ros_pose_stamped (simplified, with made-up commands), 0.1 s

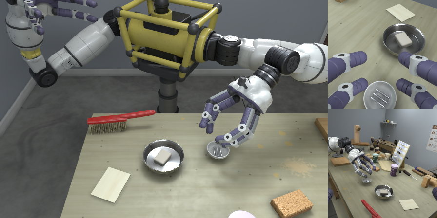R 556 -119 1345, 13 99 -7, 98 -12 13, 202, tips 29 -117 235, 29 116 235, -29 116 235, -29 -116 235. L 552 502 1045, 69 -36 -62, -46 -89 0, 57, tips 29 42 235, 29 -41 234, -29 -42 235, -29 41 235. Camera 1204 670 1706, -66 -38 -65, -50 87 0
right_pose: {position: {x: 0.5555, y: -0.1193, z: 1.3448}, orientation: {x: -0.515, y: -0.519, z: -0.541, w: 0.416}}
right_gripper: {position: 0.2017}
right_thumb: {thumb_x: 0.0295, thumb_y: -0.1166, thumb_z: 0.2346}
right_index: {index_x: 0.0295, index_y: 0.1164, index_z: 0.2347}
right_middle: {middle_x: -0.0295, middle_y: 0.1164, middle_z: 0.2347}
right_ring: {ring_x: -0.0295, ring_y: -0.1164, ring_z: 0.2347}
left_pose: {position: {x: 0.5515, y: 0.5016, z: 1.0447}, orientation: {x: 0.875, y: -0.214, z: 0.421, w: 0.101}}
left_gripper: {position: 0.0575}
left_thumb: {thumb_x: 0.0295, thumb_y: 0.0417, thumb_z: 0.2345}
left_index: {index_x: 0.0295, index_y: -0.0414, index_z: 0.2343}
left_middle: {middle_x: -0.0295, middle_y: -0.0415, middle_z: 0.2345}
left_ring: {ring_x: -0.0295, ring_y: 0.0412, ring_z: 0.2346}

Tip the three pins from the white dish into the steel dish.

right_pose: {position: {x: 0.5563, y: -0.1195, z: 1.3444}, orientation: {x: -0.515, y: -0.519, z: -0.540, w: 0.416}}
right_index: {index_x: 0.0295, index_y: 0.1163, index_z: 0.2347}
right_middle: {middle_x: -0.0295, middle_y: 0.1163, middle_z: 0.2347}
left_pose: {position: {x: 0.5508, y: 0.5029, z: 1.0427}, orientation: {x: 0.876, y: -0.215, z: 0.419, w: 0.102}}
left_index: {index_x: 0.0295, index_y: -0.0414, index_z: 0.2342}
left_middle: {middle_x: -0.0295, middle_y: -0.0415, middle_z: 0.2341}
left_ring: {ring_x: -0.0295, ring_y: 0.0409, ring_z: 0.2345}
